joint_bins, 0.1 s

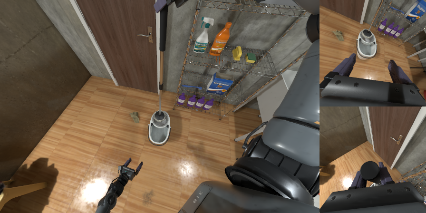R joints -26 124 49 88 -58 11 -62, 632 -423 1430, 77 6 -64, 10 -99 2, 36. L joints 17 37 -76 75 -8 11 -138, 355 78 673, 30 -75 -58, -81 -52 25, 94. Torso joints 490. Base. Camera 209 -43 1606, 37 -32 -87, -66 -75 0

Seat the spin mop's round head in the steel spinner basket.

126 124 126 134 132 123 130 0 128 128 128 128 128 128 128 255 128 128 128 128
